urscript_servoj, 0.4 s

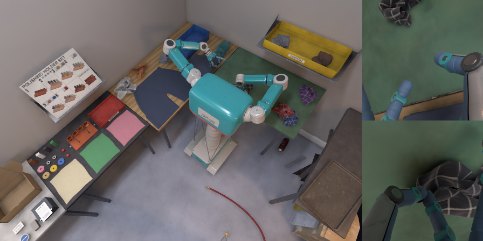R joints 96 23 -90 116 73 -83 127, 348 -17 856, 29 -7 -95, 94 -19 30, 0, tips 0 -3 121, 82 0 119, 0 6 126, -82 0 119. L joints 80 102 -85 127 -46 41 -145, 378 269 976, 18 -67 -72, -97 -26 0, 40, tips 0 26 123, 96 0 109, 0 -27 124, -90 0 114. Torso joints 392. Base. Camera -709 -375 2350, 30 35 -89, 65 -76 -8
servoj([1.6803, 0.3977, -1.5782, 2.0285, 1.2685, -1.4454, 2.2161]) # right
rq_move(255) # right
set_thumb([0.000, -0.003, 0.121]) # right
set_index([0.082, 0.000, 0.119]) # right
set_middle([0.000, 0.006, 0.126]) # right
set_ring([-0.082, 0.000, 0.119]) # right
servoj([1.3996, 1.7776, -1.4756, 2.2226, -0.7977, 0.7102, -2.5301]) # left
rq_move(175) # left
set_thumb([0.000, 0.026, 0.123]) # left
set_index([0.096, 0.000, 0.109]) # left
set_middle([0.000, -0.027, 0.124]) # left
set_ring([-0.090, 0.000, 0.114]) # left
set_torso([0.392])
set_base([0.000, 0.000, 0.0000])

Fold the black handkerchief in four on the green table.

servoj([1.6736, 0.4513, -1.5609, 2.0422, 1.3008, -1.3762, 1.9658]) # right
rq_move(169) # right
set_thumb([0.000, -0.027, 0.123]) # right
set_index([0.096, 0.000, 0.108]) # right
set_middle([0.000, 0.028, 0.123]) # right
set_ring([-0.097, 0.000, 0.109]) # right
rq_move(174) # left
set_middle([0.000, -0.026, 0.124]) # left
set_ring([-0.094, 0.000, 0.110]) # left
